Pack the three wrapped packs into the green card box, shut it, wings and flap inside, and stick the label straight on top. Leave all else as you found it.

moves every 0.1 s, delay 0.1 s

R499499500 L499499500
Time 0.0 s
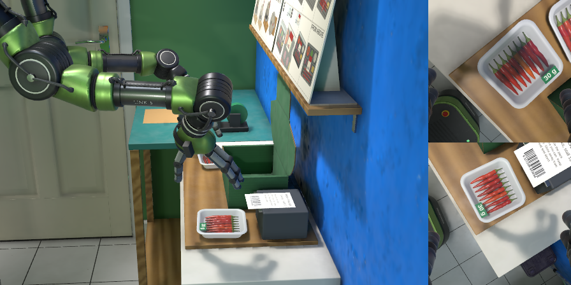C522 R499632526522594526593488464126t500425646i512574647m488574647e417565512 L491650648523597503577484438126t500575645i512426647m488426647e384581630

R495500499500503496500 L496497494502504498500
R490501497500507490500 L491494485505510495500
R483502495500513485500 L486491476508516493500
R478502494501516484500 L484489472510519492500
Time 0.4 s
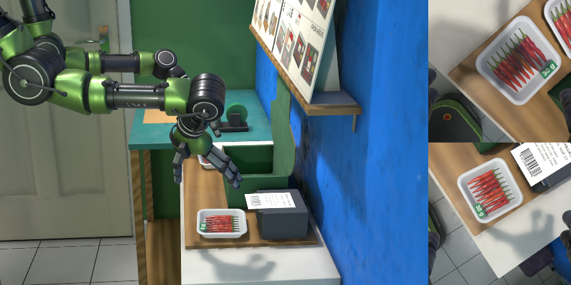C522 R498632526529593524590482460126t500425646i512574647m488574647e413567512 L490649645526596504572483433126t500575645i512426647m488426647e382582630

R475502494503519486500 L483489471510520491500
R475503493504520488500 L484489470510520491500
R476504493505522490500 L485490471509520491500
R476504494506522491500 L485490471509520491500
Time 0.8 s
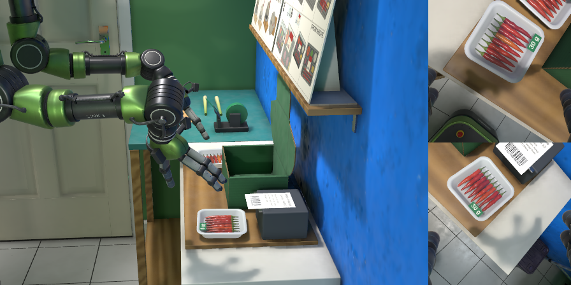C522 R490633523548586518575470441126t500425646i512574647m488574647e393577512 L484645635537592509553486416126t500575645i512426647m488426647e372582626

R475504494507522493500 L484490471508520491500
R475503494507522494500 L484490471508520491500
R475503493508523496500 L484489471508520491500
R475503493508523497500 L484489471508520491500
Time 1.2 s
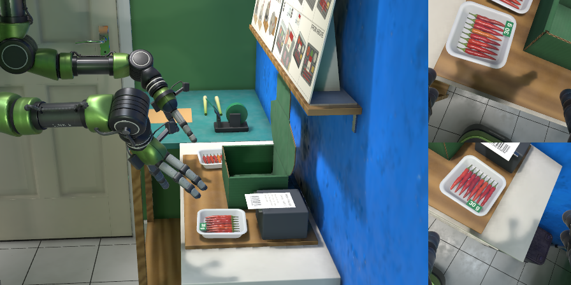C522 R483634521558581510555470422126t500425646i512574647m488574647e376581514 L480642626549587508531491405126t500575645i512426647m488426647e364582625

R476503493509522497500 L483490470508520490500
R476503494509522498500 L484490471507520490500
R477503494510522498500 L487492477505516492500
R477503494510522499500 L492495486503510496500
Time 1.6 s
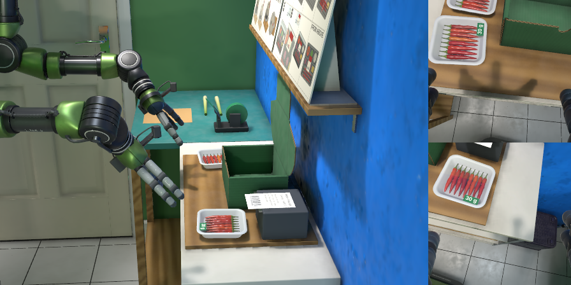C522 R475635519562578502531478408126t500425646i512574647m488574647e362582516 L475638616560580503507498400126t500575645i512426647m488426647e356581624

R477503494511522499500
R477503493511521500500
R477503493511521500500
R478503494511521500500
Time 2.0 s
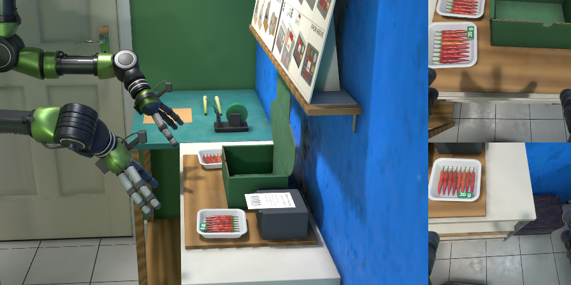C522 R467636516562578496506490401126t500425646i512574647m488574647e351582518 L474638613561579501501500400126t500575645i512426647m488426647e354581625

R482502495509517500500
R489501497
hold
L499499500
